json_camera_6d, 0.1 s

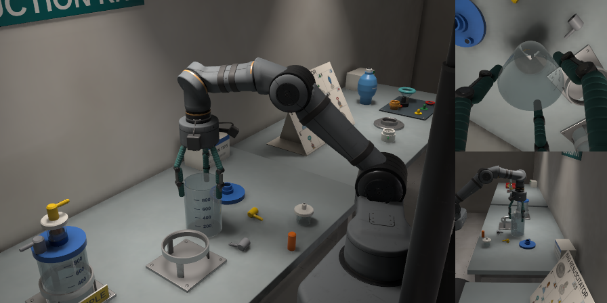R -67 100 1230, 3 91 42, 78 24 -58, 99. Camera 740, -2 -91 -42
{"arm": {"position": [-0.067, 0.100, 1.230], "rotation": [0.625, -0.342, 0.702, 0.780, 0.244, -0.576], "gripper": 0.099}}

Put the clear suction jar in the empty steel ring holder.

{"arm": {"position": [-0.068, 0.085, 1.223], "rotation": [0.601, -0.344, 0.721, 0.799, 0.245, -0.549], "gripper": 0.093}}
